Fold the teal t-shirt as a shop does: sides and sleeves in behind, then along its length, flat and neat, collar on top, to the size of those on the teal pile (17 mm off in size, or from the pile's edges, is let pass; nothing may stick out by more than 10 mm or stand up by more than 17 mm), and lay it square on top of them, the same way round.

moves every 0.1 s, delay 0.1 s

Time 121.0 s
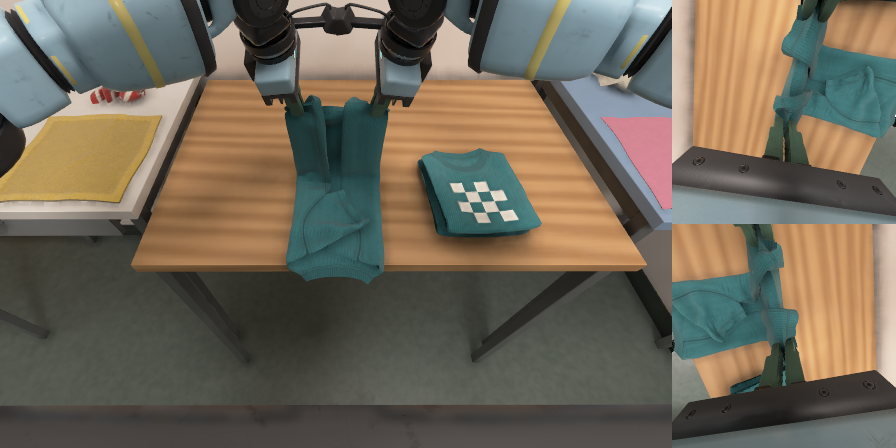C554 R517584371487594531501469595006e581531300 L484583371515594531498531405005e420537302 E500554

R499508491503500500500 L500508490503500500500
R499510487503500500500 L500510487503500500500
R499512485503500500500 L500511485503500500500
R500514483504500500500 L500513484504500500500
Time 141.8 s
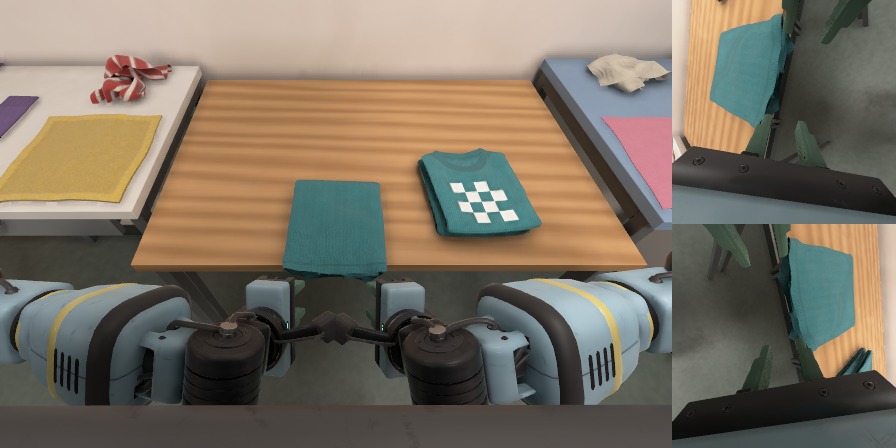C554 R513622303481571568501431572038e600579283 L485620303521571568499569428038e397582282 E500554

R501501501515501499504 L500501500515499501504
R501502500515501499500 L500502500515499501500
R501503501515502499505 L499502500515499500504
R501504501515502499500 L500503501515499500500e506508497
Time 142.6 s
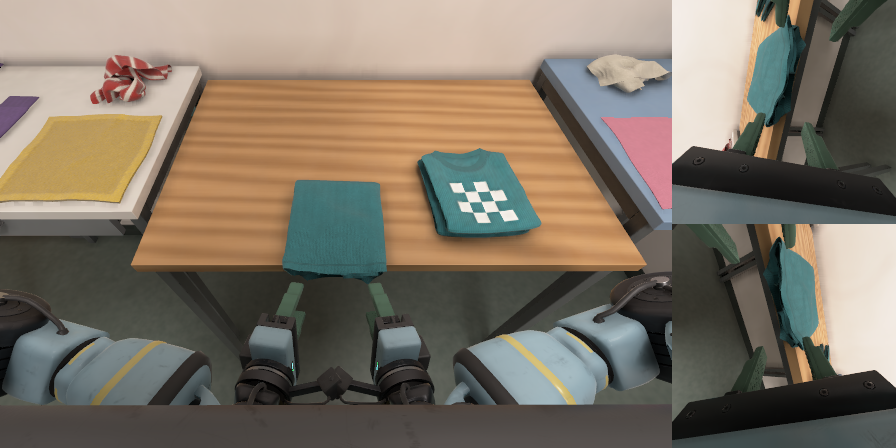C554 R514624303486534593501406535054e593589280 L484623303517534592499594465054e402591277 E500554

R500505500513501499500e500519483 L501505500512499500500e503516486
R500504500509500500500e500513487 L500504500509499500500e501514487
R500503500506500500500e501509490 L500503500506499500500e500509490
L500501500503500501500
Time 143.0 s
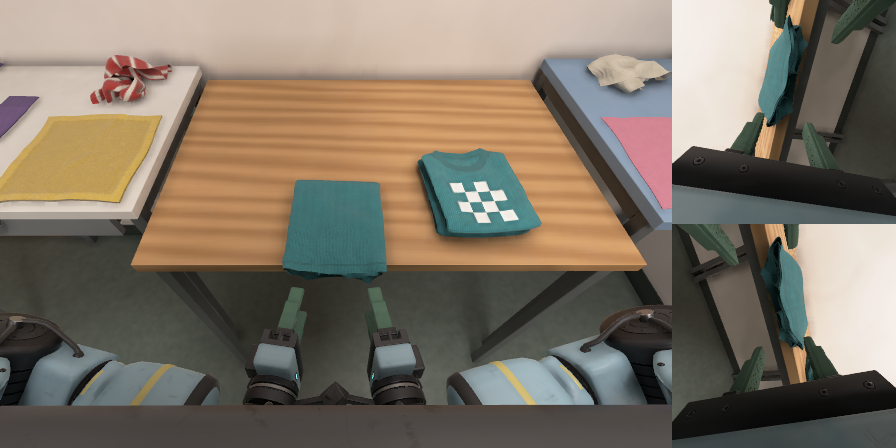C554 R514626303487519597500402519054e592596273 L485625303516519597500598481054e404597273 E500554

R500501501501500500503 L500500500
L500500500500500500500
R500500500
hold
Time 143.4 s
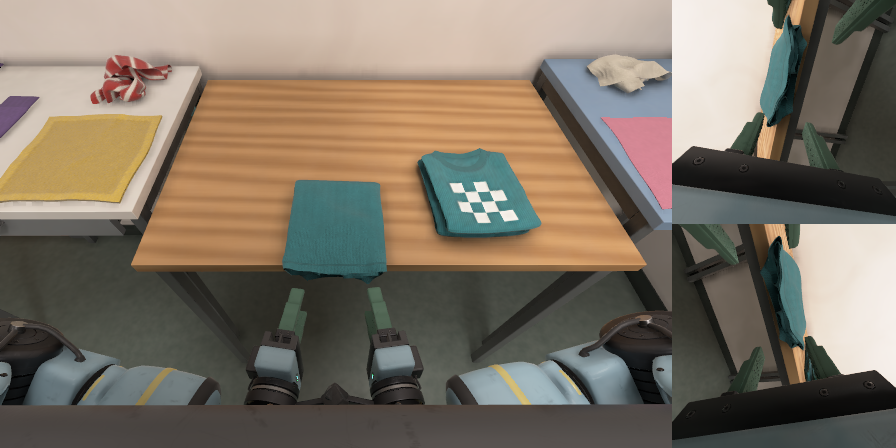C554 R514627303487517598500401517057e592598272 L485625303516517597500598483054e404598271 E500554

hold
hold
R500500501e501502497 L500501502501500500500
R500500503501500500500e502504495 L500501504502500500503
R500501506503501500500 L500502506503500500500
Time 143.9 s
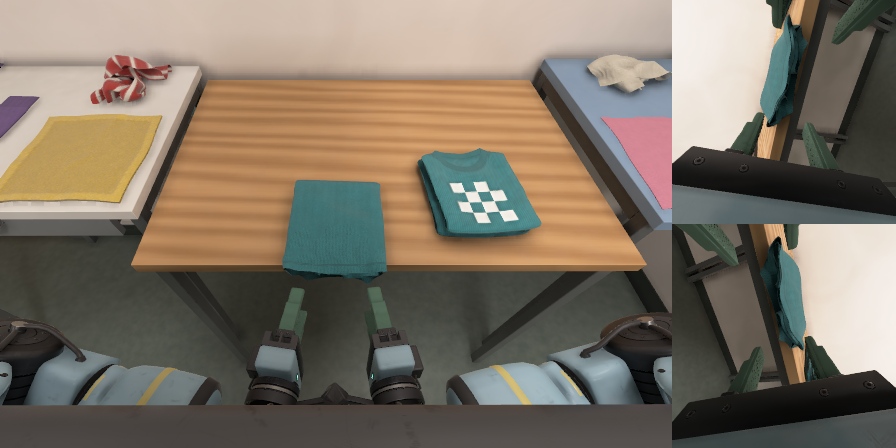C554 R514627303487517598500401517057e593598272 L485625304516516597500599484056e404598272 E500554

R500501509504500500503 L500502508503500500500
R499500511505500500500 L500501510504500500500
R500500513505500500500 L500501512505500500503
R500499513505500500500 L500501513505500500500
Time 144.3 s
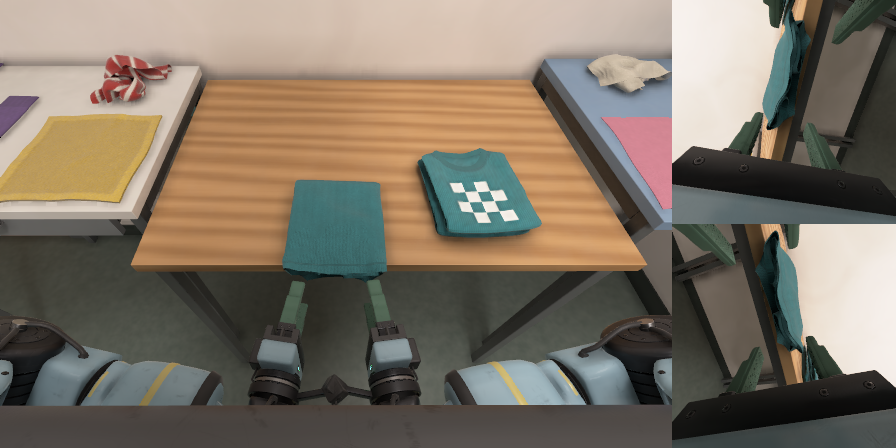C554 R513627307488511599500401511060e593598271 L485626308515511598500599489060e404598272 E500554

R500500514504500500500 L500501514504500500500
R500500514 L500501514503500500500
R500500515502500500500 L500500514
R501500515e499494506 L500500514501500500500
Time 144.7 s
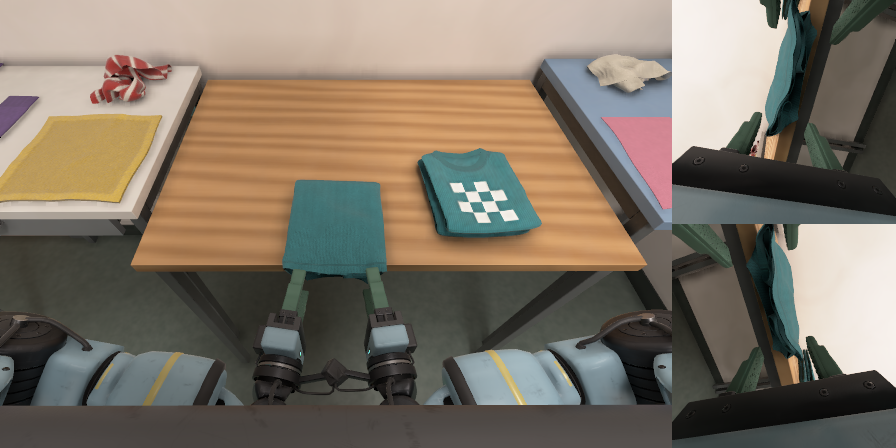C554 R514627314488506599500400506060e592597272 L485626314515505599500600495060e405597273 E500554

R500500513501500500500 L500500514501500500500
R500500510501500500500 L500500511501500500500
R500500506 L500500506501500500500
L500500502e501497504
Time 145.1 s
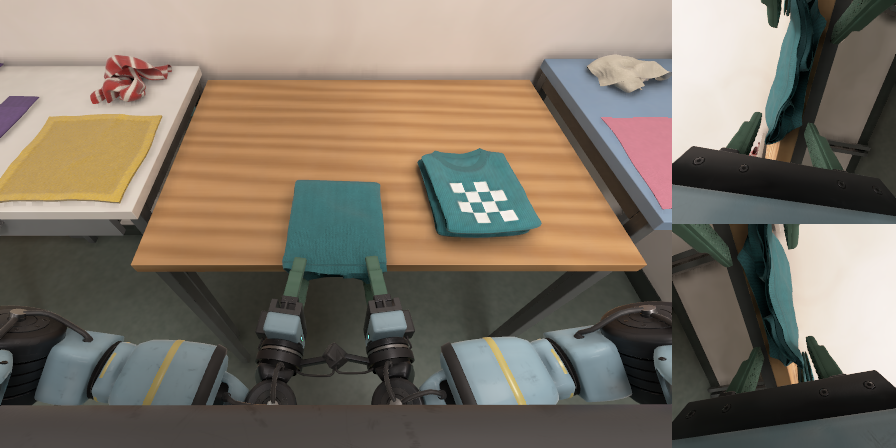C554 R514627318488504599500400504060e592596274 L485626319515504599500600496060e405596274 E500554

hold
R500500500 L500500500
hold
R500500500500500500492 L500500500500500500492
L500500501
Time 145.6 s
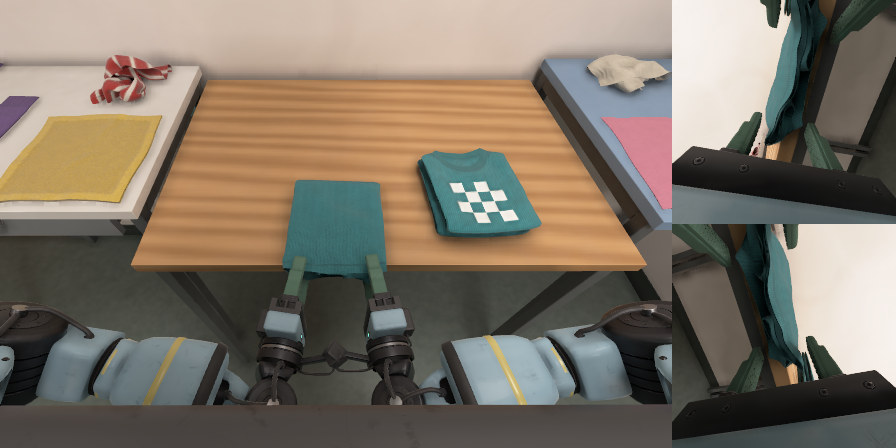C554 R514627319488504599500400504060e592596274 L485626319515503599500600497060e405595275 E500554

R500500500501500500486 L500500502500500500486
L500499502501500500500
R500500500501500500492 L500499501501500500492
hold
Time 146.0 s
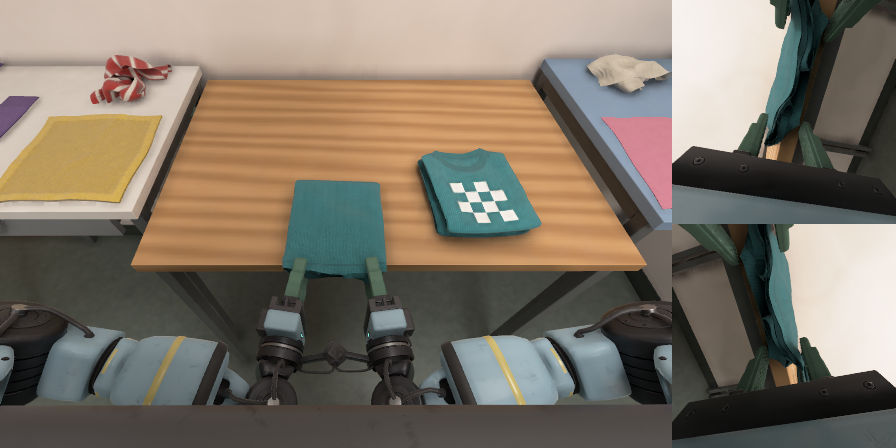C554 R514627319488503599500400503044e592596274 L485626320515503599500600497044e405595275 E500554

R500500500500500500492 L500500501500500500492
L500500501501500500500
R500499500501500500492 L500499500501500500492
hold
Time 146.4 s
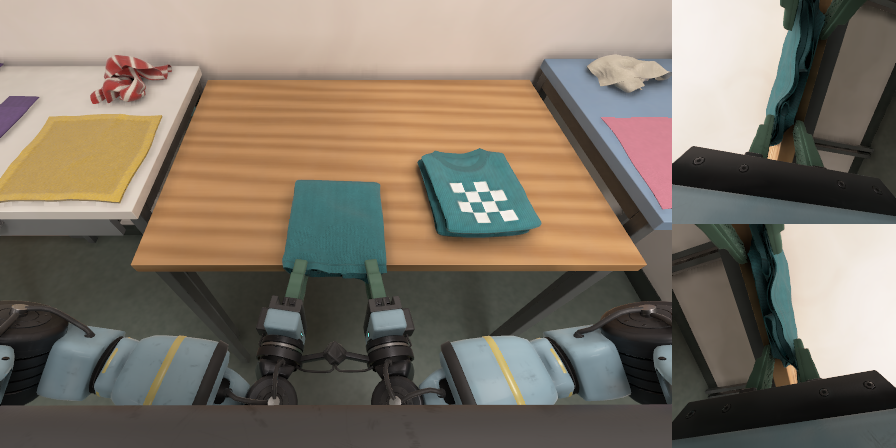C554 R514627319488502599500400502028e592596274 L485626320515502599500600498028e406595276 E500554

R500500500501500500492 L500500500500500500492
L500500500501500500500
R500499500500500500494 L500500500501500500494
R500499499500500500494 L500500500500500500494
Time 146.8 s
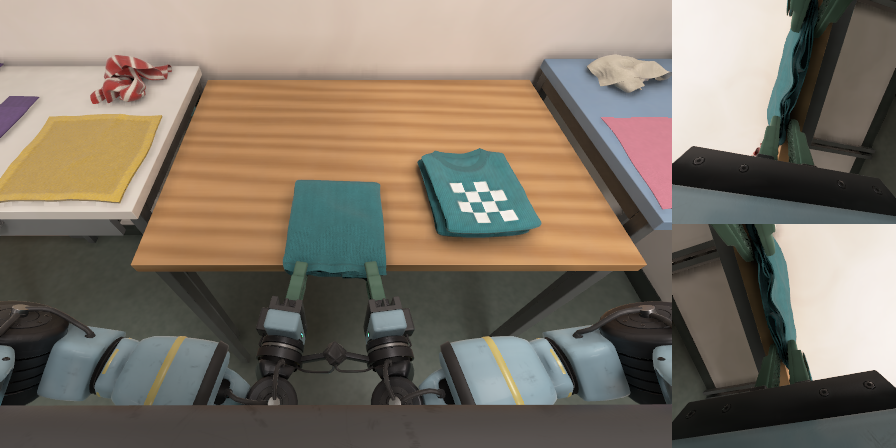C554 R514626319488501599500400501012e592596274 L485625320516501599500600499013e406595275 E500554

L500500500500500500500
R500500500501500500500 L500500500501500500500
hold
L500500500
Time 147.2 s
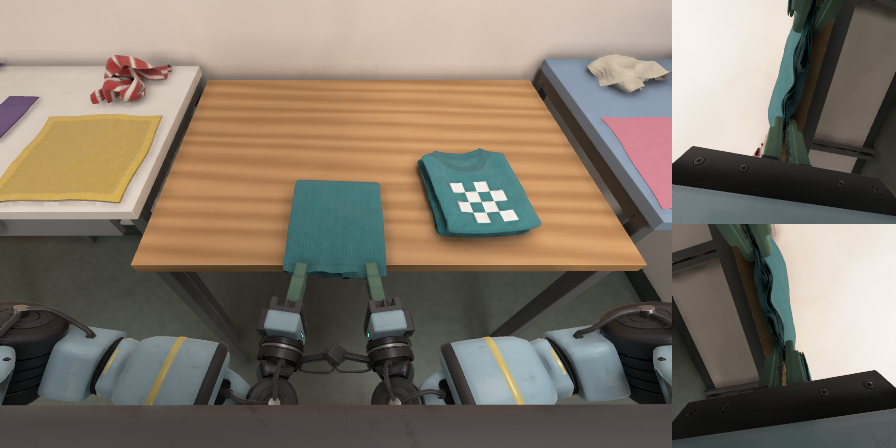C554 R514626319488500599500400500007e592596274 L485625320516500599500600500006e406595275 E500554

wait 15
R500499500 L500499500
R500498500499500500500 L500498500499500500500
R500496500498500500500 L500496500498500500500
R499494500498500500500 L500495500497500500500
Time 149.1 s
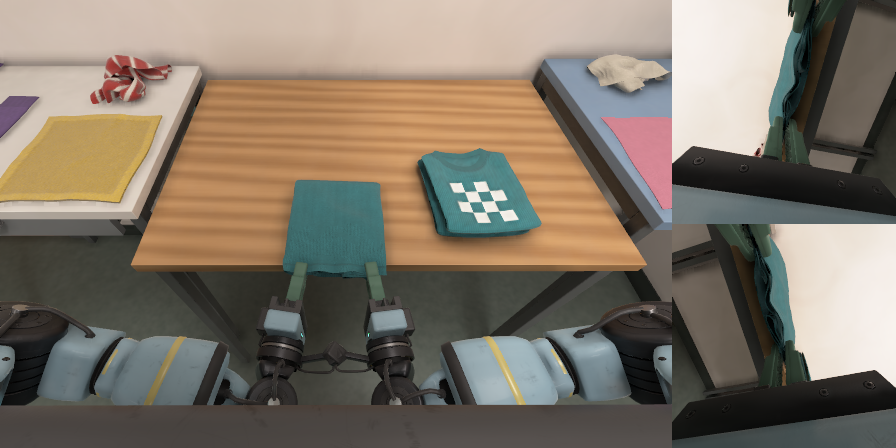C554 R514626319488501599500400501007e592596274 L485625320516501599500600499006e406595275 E500554

R500493500497500500500 L500493500497500500500
R500492500496500500500 L500491501496500500500
R500489501495500500500 L500490501495500500500
R500488501494500500500e504491506 L500489501494500500500
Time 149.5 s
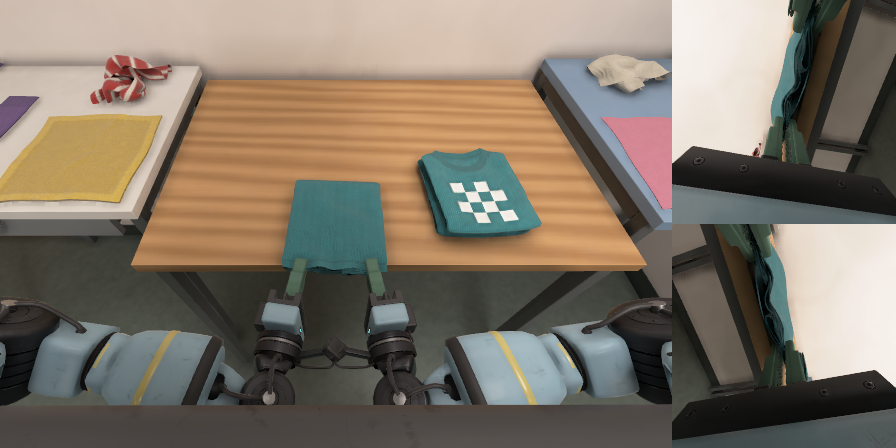C554 R514622319488507599500400507007e593594275 L485621320516507599500600493006e404594276 E500554

R500488502492500500500 L500488502492500500500
R500487502490500500500 L500487503490500500500
R500487503489500500500 L500487504489500500500
R500486504489499500500 L500486504489500500500e496486509
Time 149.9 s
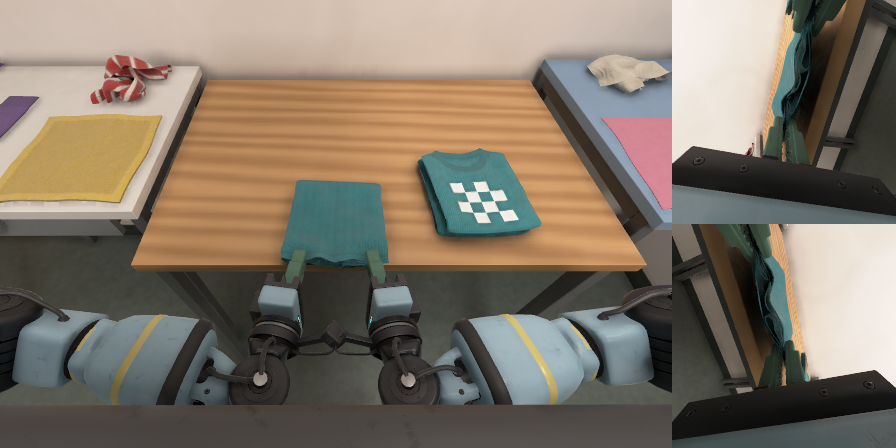C554 R514618320488517598500402518007e595591277 L485617321516517597500598483006e402590278 E500554

R500486505489499500500 L500486505489499500500
R500485506489500500500 L500486506488499500500
R500485506489500500500 L500486506488500500500
R499485506489500500500 L499485506489500500500
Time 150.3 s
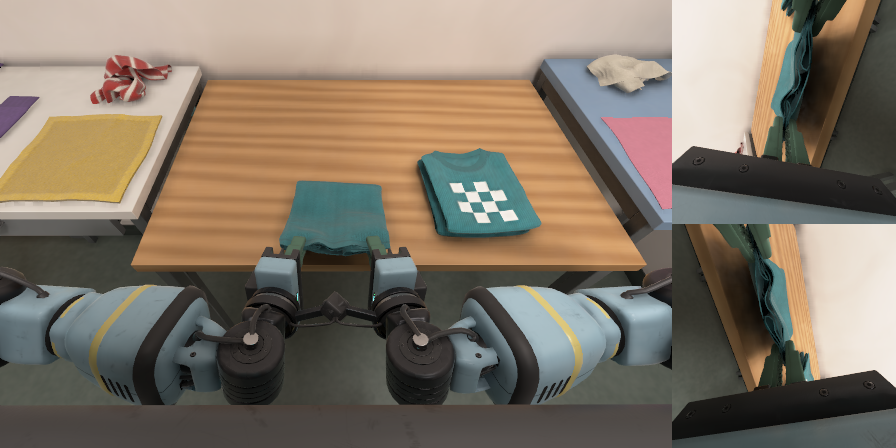C554 R514611323488535593500407536007e597586280 L485610323515536592500593464006e400585281 E500554

R500485505488500500500 L500485505489500500500
R500484505488500500500e500483511 L500484506488500500500
R500484506488500500500 L500484506488500500500
R499484506488500500500 L500484506488500500500
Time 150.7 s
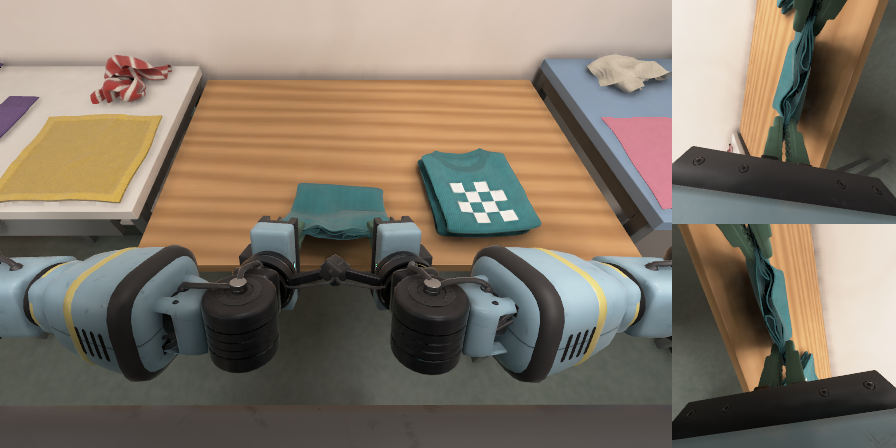C554 R514604325488551585501414551007e598579284 L485603326515551585499586448006e399579285 E500554

R500483506488500500500 L500484507488500500500
R500483506488500500500 L500484507488500500500e502481510
R500483507488500500500 L500483507487500500500
R500483507488500500500 L500482507487500500500
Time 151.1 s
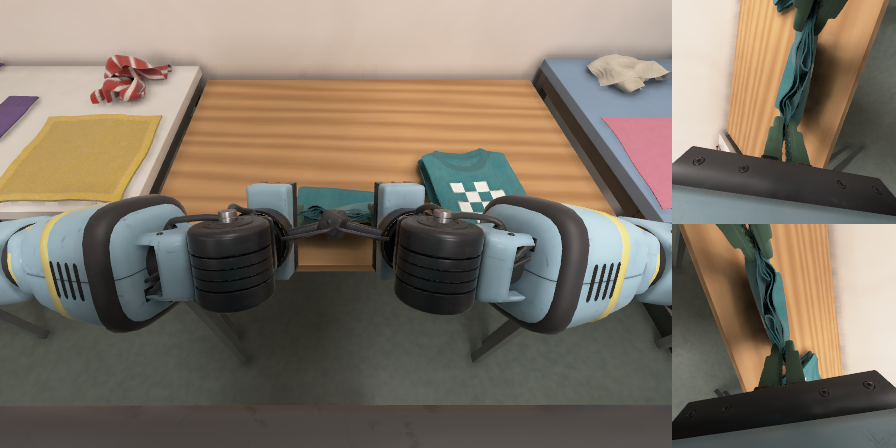C554 R514597328488565575501425566007e598573288 L485596328515565574499575434006e400572289 E500554

R500483507488500500500 L500483507488500500500
R501483507488500500500 L500483507488500501500
R500483507488500500500 L500483507488499501500
R500483506488500500500 L500483507488499500500
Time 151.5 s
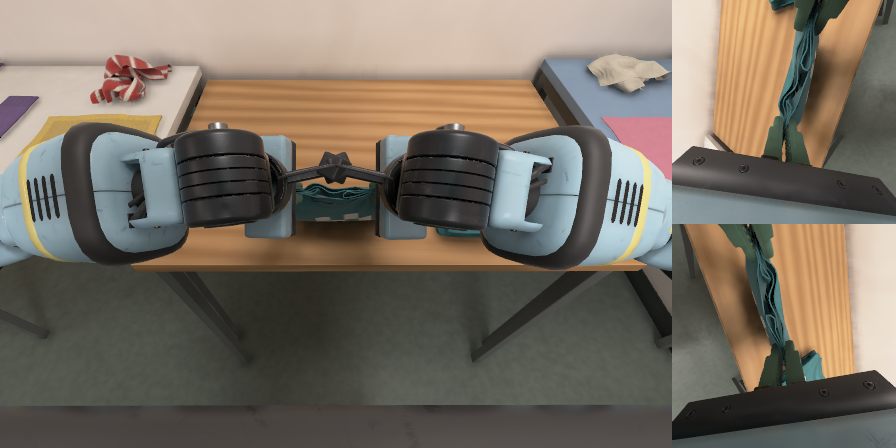C554 R514589331488578561501438579007e596566291 L485588331515578561498562421006e401565292 E500554

R500482506488500500500 L500483507488500500500
R500483506488500500500 L500483507488500500500
R500483506489500500500 L500483506489500500500
R500483506489500500500 L500484505489500500500
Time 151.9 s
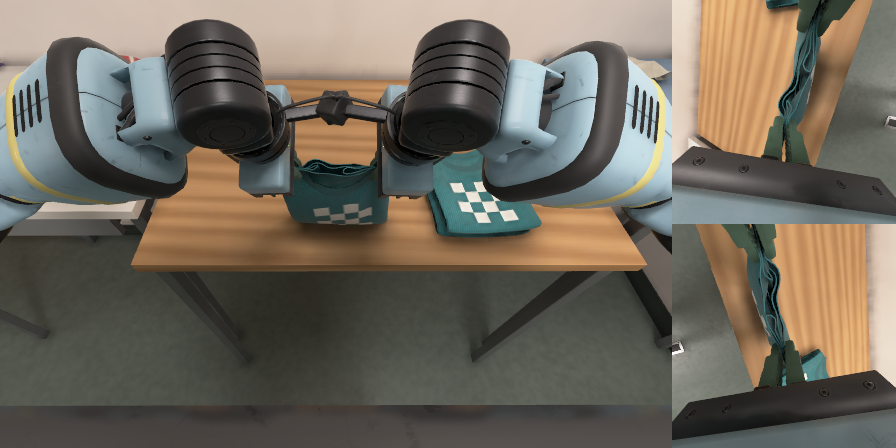C554 R514582334487588546501453588007e593560294 L485581334515588546499547412006e405559296 E500554

R500482505489500501500e493484506 L500483506489500500500
R500483505490500501500e495479506 L500483505490500500500
R500483505490500500500e496476505 L500483505490500500500
R500484505490500500500e494479505 L500484505490500500500e507480505
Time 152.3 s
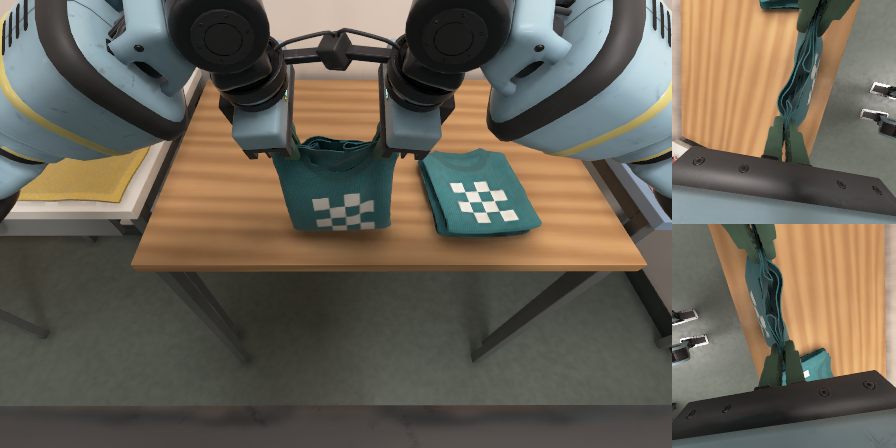C554 R514574336486594532502468595007e590553297 L485574336515594531498532405006e409553298 E500554

R500484505490500500500e494479504 L500484505490500500500e505474504
R500487504491500500500e495479503 L500486505491500500500e505475504
R500486504492500500500e495479502 L500487505492500500500e505479503
R500489503493500500500e495484502 L500489503493500500500e506484502
